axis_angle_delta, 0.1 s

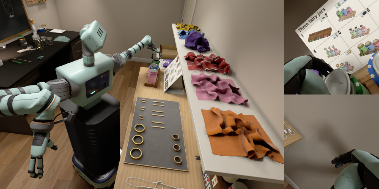R 358 -459 322, 0 0 -100, 50 -87 0, 81, tips 13 -10 103, 18 89 104, 3 90 105. L 36 814 169, 8 -7 -99, -78 -63 -2, 63, tips 13 0 104, 18 -75 105, 4 -76 105. Base. Camera 759 -533 852, -42 67 -61, 81 58 7

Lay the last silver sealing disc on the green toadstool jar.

right position: 0.0 0.0 0.0; rotation: 0.52 0.85 -0.12 0.1
left position: -0.2 0.6 -0.3; rotation: 0.35 0.27 0.90 1.4; gripper: 6.1; thumb: 0.0 -0.2 0.0; index: 0.0 0.1 0.0; middle: 0.0 0.0 0.0
base: 0.0 0.0 0.0
